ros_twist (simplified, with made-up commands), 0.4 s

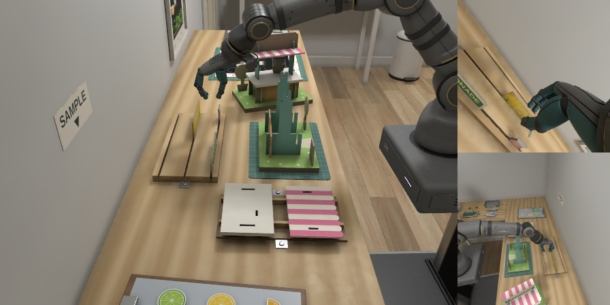R 645 -59 948, 1 -15 -99, 100 -6 2, 19, tips 13 23 105, 18 55 105, 4 56 105. Base. Camera 609 879 1385, 0 -84 -55, -100 1 -1

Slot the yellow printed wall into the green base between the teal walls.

twist: {linear: {x: 0.078, y: -0.056, z: -0.056}, angular: {x: 0.10, y: 0.02, z: -0.02}}
gripper: {position: 0.019}
thumb: {thumb_x: 0.000, thumb_y: 0.000, thumb_z: 0.000}
index: {index_x: 0.000, index_y: 0.000, index_z: 0.000}
middle: {middle_x: 0.000, middle_y: 0.000, middle_z: 0.000}
cmd_vel: {linear: {x: 0.000, y: 0.000}, angular: {z: 0.000}}
